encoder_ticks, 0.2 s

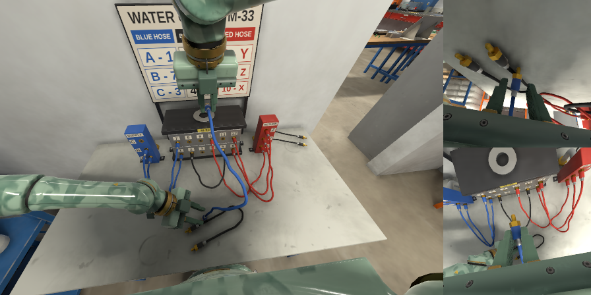R joints 136 13 -109 97 140 -88 102, 455 -13 376, 25 2 -97, 1 -100 -2, 14. L joints 78 43 -116 119 83 -28 156, 306 45 44, -10 -66 -74, 97 -21 6, 32. Torso joints 364. Base. Camera 135 -9 579, 66 -8 -75, -12 -99 0
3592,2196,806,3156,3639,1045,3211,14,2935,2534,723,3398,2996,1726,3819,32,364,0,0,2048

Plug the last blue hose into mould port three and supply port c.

3591,2196,806,3156,3640,1045,3210,0,2928,2519,725,3395,2970,1725,3849,32,365,0,0,2048
